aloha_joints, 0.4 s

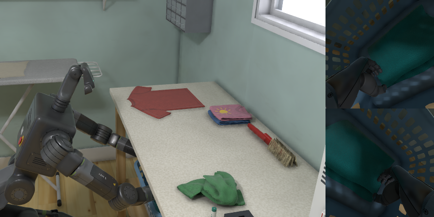R joints 74 12 -62 51 35 -60 39, 669 -109 338, -31 0 -95, 95 0 -31, 37, tips 15 21 124, 21 73 125, 4 73 125, -13 73 122, -27 74 109. L joints 73 16 -62 53 37 -59 37, 668 139 337, -31 0 -95, -95 0 31, 37, tips 15 -21 125, 21 -73 126, 4 -73 125, -12 -73 122, -28 -76 109. Torso joints 32. Base. Camera 129 -1595 1638, 27 87 -40, 96 -28 3
[1.278, 0.273, -1.084, 0.920, 0.650, -1.031, 0.637, 0.39, 0.015, -0.021, 0.125, 0.021, -0.073, 0.126, 0.004, -0.073, 0.125, -0.012, -0.073, 0.122, -0.028, -0.076, 0.109, 1.283, 0.205, -1.079, 0.882, 0.611, -1.042, 0.674, 0.39, 0.015, 0.021, 0.124, 0.021, 0.073, 0.125, 0.004, 0.073, 0.125, -0.013, 0.073, 0.122, -0.027, 0.074, 0.109, 0.032, 0.000, 0.000, 0.000]

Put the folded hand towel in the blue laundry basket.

[1.305, 0.224, -1.076, 0.814, 0.632, -0.954, 0.609, 0.34, 0.015, -0.022, 0.125, 0.021, -0.070, 0.126, 0.004, -0.070, 0.125, -0.012, -0.070, 0.122, -0.028, -0.072, 0.109, 1.315, 0.150, -1.075, 0.765, 0.590, -0.967, 0.650, 0.33, 0.015, 0.024, 0.125, 0.021, 0.069, 0.126, 0.004, 0.070, 0.126, -0.013, 0.070, 0.122, -0.027, 0.072, 0.109, 0.032, 0.000, 0.000, 0.000]
